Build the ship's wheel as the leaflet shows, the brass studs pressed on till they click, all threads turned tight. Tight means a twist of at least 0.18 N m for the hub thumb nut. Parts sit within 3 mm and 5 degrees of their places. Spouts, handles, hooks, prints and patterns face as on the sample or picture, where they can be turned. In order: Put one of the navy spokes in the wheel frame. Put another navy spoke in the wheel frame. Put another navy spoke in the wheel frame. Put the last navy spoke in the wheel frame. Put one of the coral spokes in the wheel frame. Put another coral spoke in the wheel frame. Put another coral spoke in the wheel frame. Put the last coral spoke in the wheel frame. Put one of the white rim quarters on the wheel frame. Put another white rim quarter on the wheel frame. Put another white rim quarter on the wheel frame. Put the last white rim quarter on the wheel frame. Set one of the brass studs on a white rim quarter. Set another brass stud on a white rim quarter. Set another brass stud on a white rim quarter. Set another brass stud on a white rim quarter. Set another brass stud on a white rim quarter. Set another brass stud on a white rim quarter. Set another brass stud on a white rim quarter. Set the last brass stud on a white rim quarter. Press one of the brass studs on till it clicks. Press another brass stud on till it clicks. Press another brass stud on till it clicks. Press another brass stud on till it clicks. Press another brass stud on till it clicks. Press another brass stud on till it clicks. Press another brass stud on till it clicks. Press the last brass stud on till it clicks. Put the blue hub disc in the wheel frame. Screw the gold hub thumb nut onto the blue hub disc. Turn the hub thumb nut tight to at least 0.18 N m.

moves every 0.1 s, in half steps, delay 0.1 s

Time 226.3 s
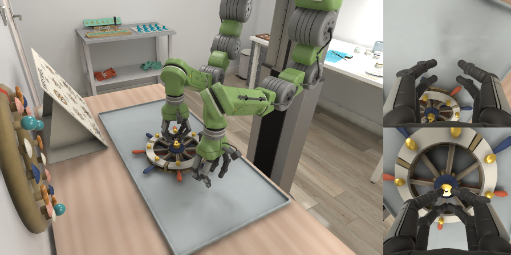C533 R487644453500600500401500485011t518487645i518514645m482504645r482495645e522609517 L516641402500600500429500430040t519528647i518472647m482472646r482528646e571596453

Rt501530481i500458470m500458465r500542465
R502500504500502500500t501531480i500457469m500457464r500543464
Ri500456468m500457463r500543463
Re498488499
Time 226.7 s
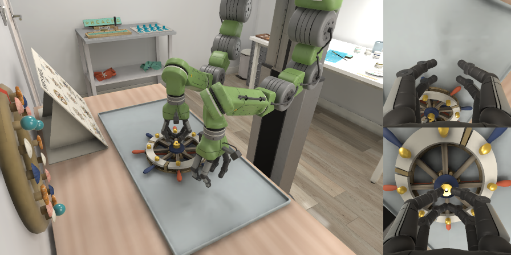C533 R488644454500600500400500492011t518487645i518514645m482504645r482495645e523609517 L516641402500600500429500430040t519528647i518472647m482472646r482528646e571596453

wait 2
R501498503i500457468
Rt500523487i500465479m500468476r500532476
Rt500507496i500487494m500493494r500507494
R501498503500496500500t500494501i500504501m500513501r500487501
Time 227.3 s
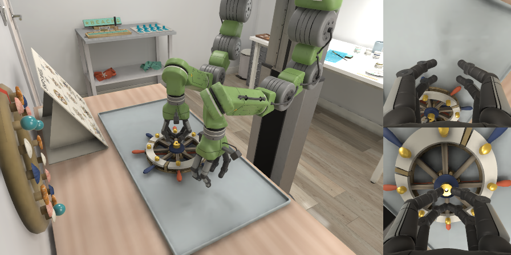C533 R488644454500600500400500492012t518487645i518514645m482505645r482495645e523609517 L516641402500600500429500430040t519528647i518472647m482472646r482528646e571596453

R498498503500474500500t500492502i500507502m500516502r500485502
R493498503500444500500t500491502i500508502
R488498500500414500500i500508501m500508501
R487498494500392500500t500499500i500502500r500497500
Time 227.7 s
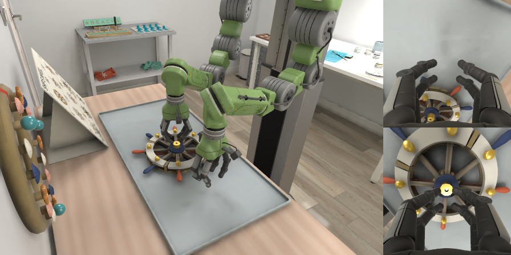C533 R487644454500600500406500465026t518479647i518520647m482519647r482482647e522607517 L516641402500600500429500430040t519528647i518472647m482472646r482528646e571596453

R488498490500382500500t500501500
R489498488500380500500t500502500i500498500
R493498486498380499500
R497498486498380499500
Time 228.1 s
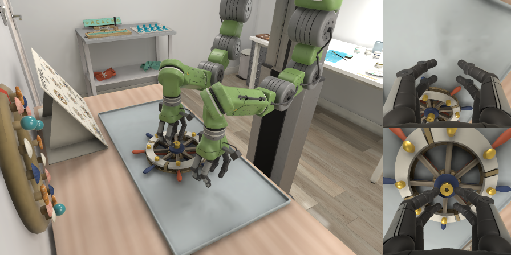C533 R484644451500600500464501407026t518479647i518521647m482521646r482480646e520603515 L516641402500600500429500430040t519528647i518472647m482472646r482528646e571596453

R501498484500382500500
R505498484499382502500
R509498487497380501500
R512498489498380499500
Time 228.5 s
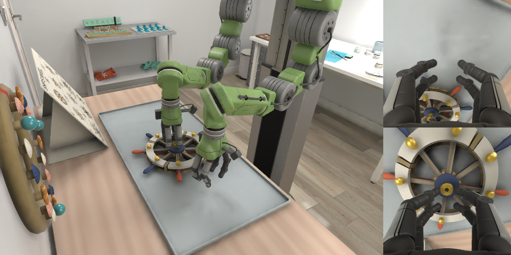C533 R484644447500600500547500412025t518480647i518520647m482521646r482480646e520599513 L516641402500600500429500430040t519528647i518472647m482472646r482528646e571596453

R515500491500380500500
R518500495499380502500
R520500499499380502500
R519498503500380500500
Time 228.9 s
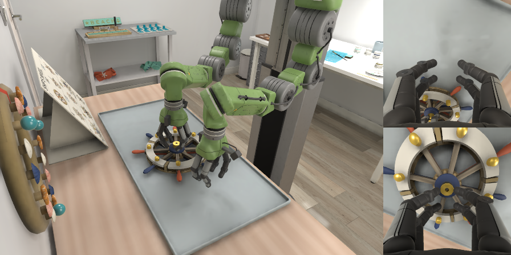C533 R487644445500600500598500479025t518480647i518520647m482521646r482480646e522597513 L516641402500600500429500430040t519528647i518472647m482472646r482528646e571596453

R517498507500380500500
R516498508498380499500
R516498513498380499500
R513498516500380500500
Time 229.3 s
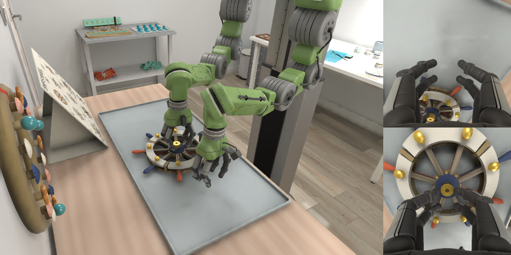C533 R491644446501600500579499561025t518480647i518520647m482521646r482480646e524595515 L516641402500600500429500430040t519528647i518472647m482472646r482528646e571596453

R511500519499380502500
R507500519499380502500
R503500521500380500500
R498498521500380500500
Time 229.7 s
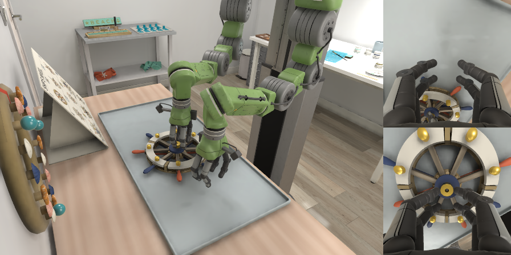C533 R493644449500600500505500600025t518480647i518520647m482521646r482480646e526593518 L516641402500600500429500430040t519528647i518472647m482472646r482528646e571596453

R494498520500380500500
R491498518500380500500
R487500516500380500500
R487500513500384500500
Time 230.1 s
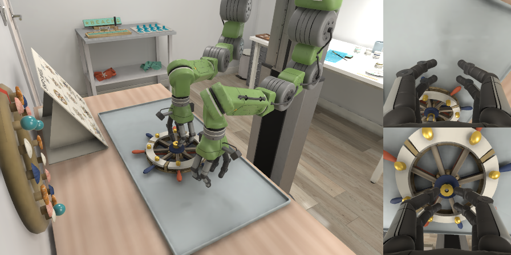C533 R491644453500600500427500568025t518480647i518520647m482521646r482480646e526589521 L516641402500600500429500430040t519528647i518472647m482472646r482528646e571596453

R487498508500402500500
R488498507500426500500e494476501 Le498502499
R495498504498458499500
hold
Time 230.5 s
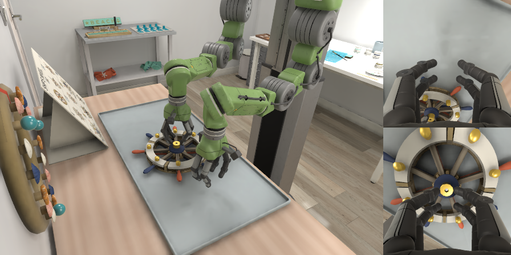C533 R488644454501600500401500511025t518479647i518520647m482521646r482480646e525585522 L516641402500600500429500430040t519528647i518472647m482472646r482528646e571596453

R501500503
hold
Rt500504500i500497500m500498500r500502500
Rt500506500i500495500m500495500r500505500
Rt500501500i500495500
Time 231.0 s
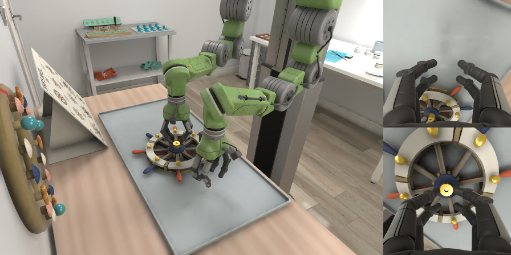C533 R488644454501600500400501508023t518481647i518519647m482520646r482481646e525585522 L516641402500600500429500430040t519528647i518472647m482472646r482528646e571596453

Ri500499500m500495500r500505500
Rm500495500r500505500
Rm500495500r500505500
Rm500495500r500505500
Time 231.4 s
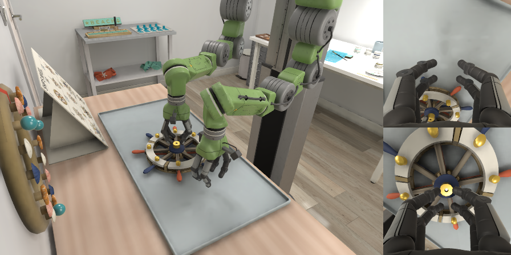C533 R488644454501600500400501508022t518480647i518518647m482514647r482487647e525585522 L516641402500600500429500430040t519528647i518472647m482472646r482528646e571596453

Rm500495500r500505500
Rm500495500r500505500
Rm500495500r500505500
Rt500502499i500498499m500497500r500502500
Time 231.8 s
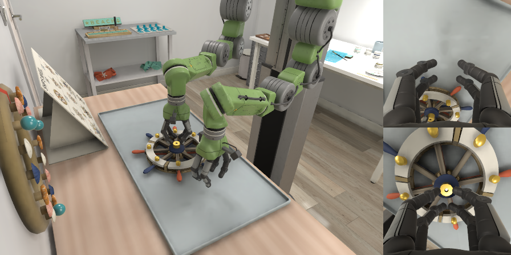C533 R488644454501600500400501508022t518480647i518518647m482508647r482492647e525585522 L516641402500600500429500430040t519528647i518472647m482472646r482528646e571596453

Rt500508497i500490496m500492496r500508496
Ri500489497
Rt500508498
Rm500493497r500507497
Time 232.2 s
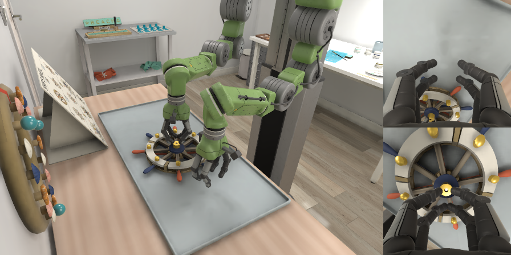C533 R488644454501600500400501509011t518486645i518513646m482506646r482494646e525585522 L516641402500600500429500430040t519528647i518472647m482472646r482528646e571596453

Rt500504499i500493497m500492496r500509496
Rt500505498i500491496m500490495r500510495
R503502502502504501500i500490496m500489495r500511495
R508500503502526501500t500506497i500489495m500488494r500512494
R511498502499554502500t500507497i500487494m500487493r500513493
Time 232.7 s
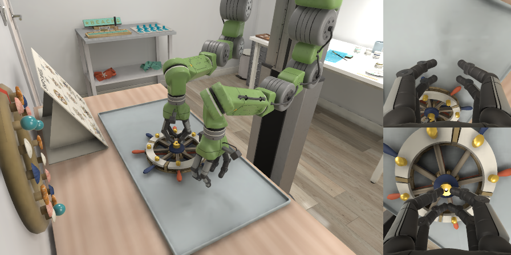C533 R489644454500600500401500516010t518487645i518513646m482506646r482495646e525585522 L516641402500600500429500430040t519528647i518472647m482472646r482528646e571596453

R516498498499584502500t501508497i500486494m500486493r500515493
R518498495500606500500t501509496i500485493m500484492r500516492
R517498492500618500500t501510496i500483492m500483491r500517491
R515498488498620499500i500482492m500482491r500518491
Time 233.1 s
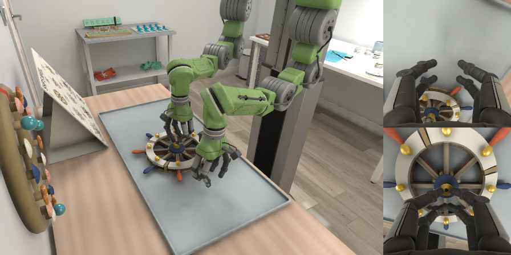C533 R491644452499600500435499576010t518487645i518513646m482506645r482495645e527589521 L516641402500600500429500430040t519528647i518472647m482472646r482528646e571596453

R510498485498620499500t500511495i500481491m500481490r500519490
R505498484498620499500t500512494i500479490m500480489r500520489
R502498482500620500500t500513494i500478489m500479488r500521488
R499498483500620500500t500514493m500478487r500522487
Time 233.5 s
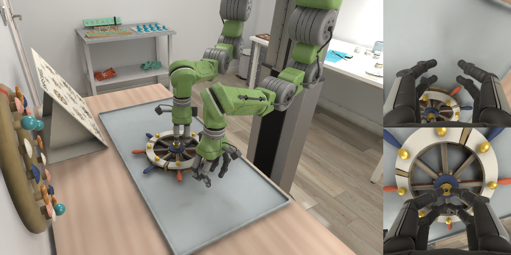C533 R493644449500600500516500599010t518487645i518513646m482505645r482495645e526593518 L516641402500600500429500430040t519528647i518472647m482472646r482528646e571596453

R494498484497620501500t500515493i500476488m500477486r500523486
R492498487497620501500i500475487m500476486r500525486
R488498490498620499500t500516492i500474486m500475485r500525485
R484498492498620499500t500518491i500473485m500473484r500527483
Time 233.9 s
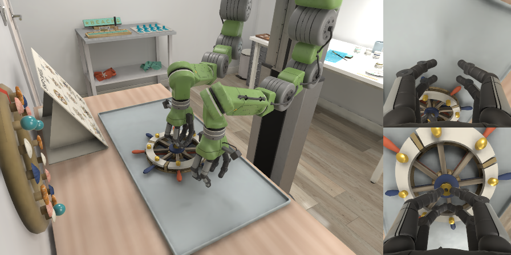C533 R491644446500600500586500551010t518487645i518513646m482505645r482495645e524595514 L516641402500600500429500430040t519528647i518472647m482472646r482528646e571596453

R483498496500620500500
R481498500499620502500t500519490i500471483m500471482r500528481
R482498505499620502500t500520490i500470483m500470481r500529481
R483498508497620501500t500521489i500469482m500470480r500530480
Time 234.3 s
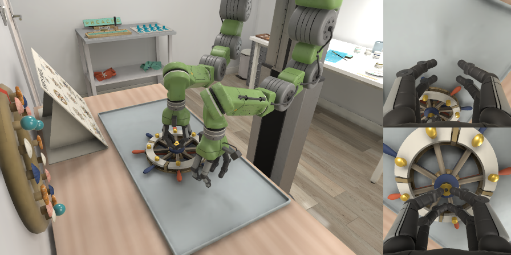C533 R487644445499600500595501468010t518487645i518513646m482505645r482495645e522598512 L516641402500600500429500430040t519528647i518472647m482472646r482528646e571596453

R484498513498620499500i500468481m500469479r500531479
R487498516500620500500t500522488i500467480m500468478r500532478
R491498518500620500500t501523487i500466478m500467477r500533476
R494498520500620500500t501524487i500465478m500466476r500534476
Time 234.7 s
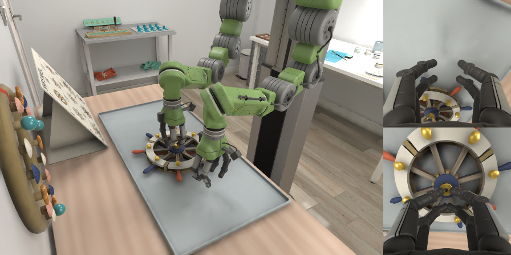C533 R484644447500600500537500407010t518487645i518513646m482505645r482496645e521601513 L516641402500600500429500430040t519528647i518472647m482472646r482528646e571596453

R497498522500620500500t500525486i500464477m500465475r500535475
R502498523500620500500t500525485i500463475m500464473r500536473
R507498522500620500500t500526485i500462475
R511498519500620500500t500527484i500461473m500463472r500537471
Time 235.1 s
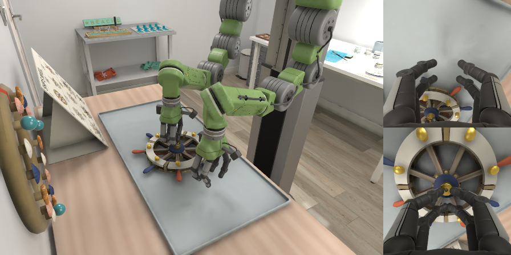C533 R484644451500600500453500412010t518487645i518513646m482505645r482496645e521605515 L516641402500600500429500430040t519528647i518472647m482472646r482528646e571596453

R513498516500620500500i500460472m500462470r500538470
R516498513500616500500t500528483i500459471m500461470r500539469
R515498510500598500500t501529482i500458470m500460468r500540468
R513498506498574499500
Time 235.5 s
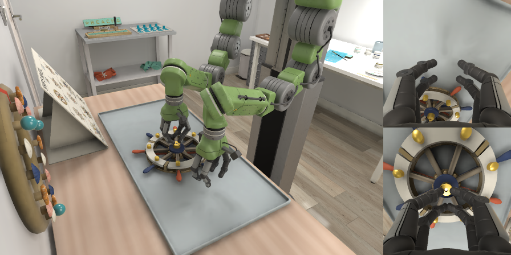C533 R487644454499600500404499473010t518487645i518513646m482505645r482496645e522609517 L516641402500600500429500430040t519528647i518472647m482472646r482528646e571596453

R508498506498542499500t500530481i500457468m500459466r500541466
Rt500531480i500456467m500458465r500542465
Ri500455466m500458464r500542464
hold
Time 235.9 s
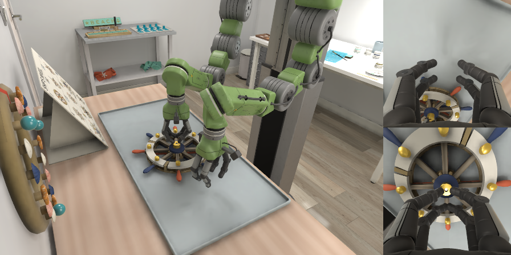C533 R488644454500600500400500492010t518487645i518513646m482505645r482496645e523610517 L516641402500600500429500430040t519528647i518472647m482472646r482528646e571596453

Ri500456466m500458465
Rt500523487i500465477m500469477r500532477
R502496501t500507497i500487494m500493495r500507495
Rt500494501i500505500m500513501r500487501
R501498503500494500500t500492502i500508501m500515502r500484502
R499498502500474500500t500491502i500509501
R493500503500446500500t500496501i500506501
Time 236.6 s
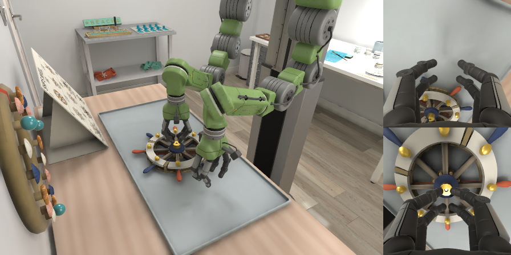C533 R488644454500600500401500488020t518481647i518517646m482516646r482484646e523609517 L516641402500600500429500430040t519528647i518472647m482472646r482528646e571596453

R487498498500414500500i500502500
R484498495500392500500r500499500
R487498491500384500500
R491500489500380500500
